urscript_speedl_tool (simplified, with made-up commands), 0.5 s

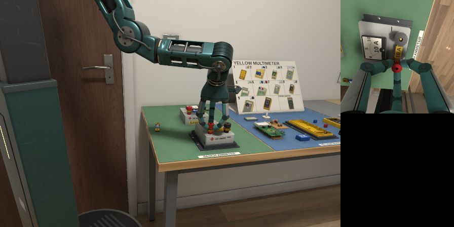R 152 269 638, 0 100 -1, -17 -1 -98, 19, tips 0 -19 152, 15 8 152, -15 9 152. Base. Camera 352, 1 34 94, 100 -3 0

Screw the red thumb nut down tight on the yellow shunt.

speedl(in_tool([0.000, 0.001, 0.000, -0.01, 0.00, 1.97]), a=5)
rq_move(245)
set_thumb([0.000, -0.022, 0.010])
set_index([0.026, 0.015, 0.014])
set_middle([-0.024, 0.013, 0.013])
set_base([0.000, 0.000, 0.000])
